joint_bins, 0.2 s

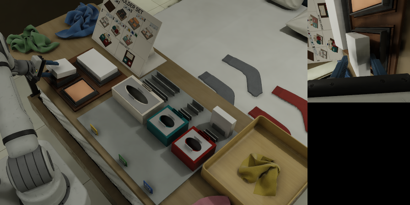R joints -75 58 88 -81 53 -132, 401 579 75, 82 2 -57, -57 -1 -82, 51. Torso joints 537. Camera 32 -579 1145, 43 49 -76, 76 -66 0

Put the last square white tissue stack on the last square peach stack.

127 130 127 128 128 130 118 128
